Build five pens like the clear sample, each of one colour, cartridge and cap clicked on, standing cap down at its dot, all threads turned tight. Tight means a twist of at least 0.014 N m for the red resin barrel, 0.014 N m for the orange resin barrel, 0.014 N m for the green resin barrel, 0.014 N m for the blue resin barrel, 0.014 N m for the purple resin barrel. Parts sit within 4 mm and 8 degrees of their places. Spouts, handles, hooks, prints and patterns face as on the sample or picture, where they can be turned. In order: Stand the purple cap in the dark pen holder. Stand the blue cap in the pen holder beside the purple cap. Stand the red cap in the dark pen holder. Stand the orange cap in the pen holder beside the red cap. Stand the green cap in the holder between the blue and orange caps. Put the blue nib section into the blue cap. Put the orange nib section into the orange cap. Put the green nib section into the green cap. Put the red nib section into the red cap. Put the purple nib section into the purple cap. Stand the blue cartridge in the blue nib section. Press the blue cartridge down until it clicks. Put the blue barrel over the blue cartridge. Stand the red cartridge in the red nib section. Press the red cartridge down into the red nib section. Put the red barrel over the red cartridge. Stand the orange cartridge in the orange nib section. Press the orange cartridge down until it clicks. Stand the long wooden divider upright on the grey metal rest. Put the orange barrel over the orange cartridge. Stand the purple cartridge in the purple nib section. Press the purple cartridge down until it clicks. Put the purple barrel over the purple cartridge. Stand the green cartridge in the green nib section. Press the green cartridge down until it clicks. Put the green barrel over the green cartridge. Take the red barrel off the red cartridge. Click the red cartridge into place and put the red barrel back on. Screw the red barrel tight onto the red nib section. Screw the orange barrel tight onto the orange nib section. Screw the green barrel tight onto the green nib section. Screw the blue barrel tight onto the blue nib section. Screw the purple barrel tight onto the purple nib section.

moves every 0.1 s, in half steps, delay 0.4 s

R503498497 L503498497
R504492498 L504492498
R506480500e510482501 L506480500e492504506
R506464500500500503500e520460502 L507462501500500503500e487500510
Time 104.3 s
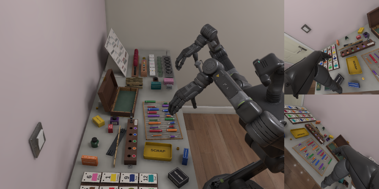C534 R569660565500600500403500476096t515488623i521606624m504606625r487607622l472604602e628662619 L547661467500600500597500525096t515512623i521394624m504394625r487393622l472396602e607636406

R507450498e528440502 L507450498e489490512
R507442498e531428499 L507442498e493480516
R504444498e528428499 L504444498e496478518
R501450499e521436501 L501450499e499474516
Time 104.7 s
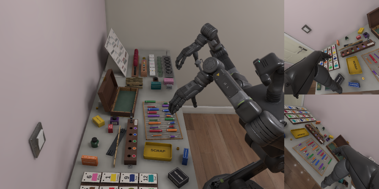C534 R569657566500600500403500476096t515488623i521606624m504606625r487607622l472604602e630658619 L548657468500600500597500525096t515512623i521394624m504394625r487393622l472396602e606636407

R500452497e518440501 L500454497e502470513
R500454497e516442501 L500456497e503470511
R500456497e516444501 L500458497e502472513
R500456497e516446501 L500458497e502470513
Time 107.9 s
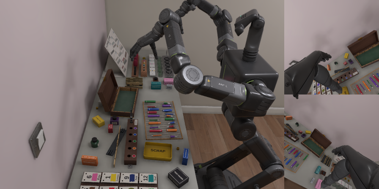C534 R548625618500600500400500501096t515488623i521606624m504606625r487607622l472604602e634614649 L502626528500600500600500499096t515512623i521394624m504394625r487393622l472396602e545620463

hold
hold
hold
hold
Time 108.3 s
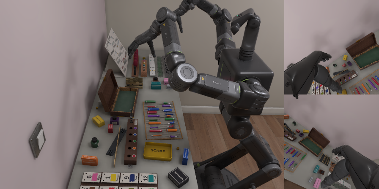C534 R549624618500600500400500502096t515488623i521606624m504606625r487607622l472604602e634613650 L503625529500600500600500498096t515512623i521394624m504394625r487393622l472396602e543620464

hold
hold
R503496494
hold
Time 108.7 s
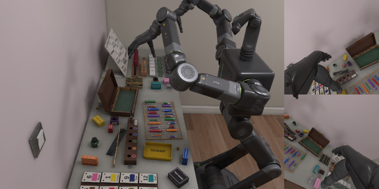C534 R548625619500600499400500502096t515488623i521606624m504606625r487607622l472604602e633614651 L502626531500600500600500498096t515512623i521394624m504394625r487393622l472396602e543620465

hold
Li498500500m500512501r500507501l500501501
Li496500500m500543488r500533498l502518507
Li495500500m501559464r502562474l505549500
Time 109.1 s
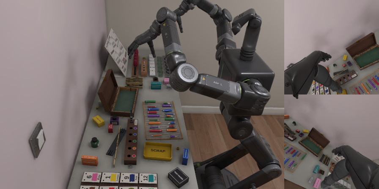C534 R548625619500600500400500502096t515488623i521606624m504606625r487607622l472604602e633614650 L502626530500600500600500498096t515512623i521394624m504394625r487393622l472396602e543620465

Lm502546454r502556453l507563474
Li498500500m502522464r503533451l505545455
Lm501505484r502508471l503518458
Lm501502493
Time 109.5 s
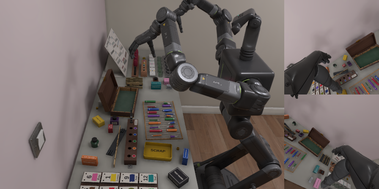C534 R548625619500600500400500502096t515488623i521606624m504606625r487607622l472604602e633614650 L502626530500600500600500498082t515512623i518394624m504435614r487428619l474416609e543620465

Lm500500495l501500496
Rm500499500 Lr500499496l501499497
Ri498500500m500488501r500494501l500499500
Ri496500500m500457488r500467498l502482507 Lr500500498l500500498
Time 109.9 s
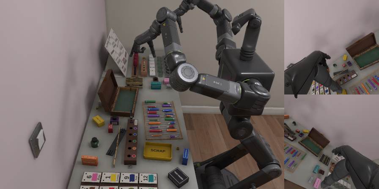C534 R548625619500600500400500502096t515488623i521606624m504606625r487607622l472604602e633614650 L502626530500600500600500498071t515512623i516395624m506456578r490460571l478461562e543620465

Ri495500500m502442464r502438474l505451500 Lr500500499l500500499
Rm502454454r502443453l507437475 Lr500500499
Ri498500500m502478464r503467451l505454453
Rr502492471l503482460
